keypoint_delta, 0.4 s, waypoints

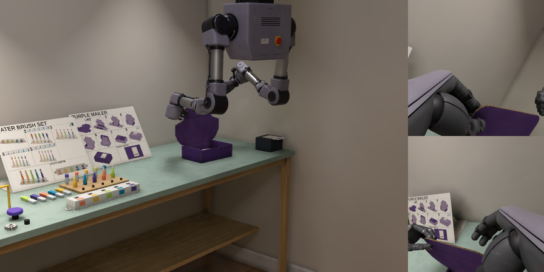R 58 381 3001, -41 64 -65, -79 11 61, 57, tips 15 11 124, 24 83 125, 5 83 125, -14 84 122, -36 83 110. L -93 445 2888, 62 37 70, 67 23 -71, 0, tips 16 -41 124, 21 -54 125, 5 -53 124, -11 -51 121, -29 -50 110. Base. Camera 693, 0 19 98, 100 0 0

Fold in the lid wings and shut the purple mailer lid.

R499501501505499497497500503t500499500i500500501m500500500r500500500l500500500 L511509488485500516489489513t502484493i499513495m500503498r500501500l500500500 B500500500
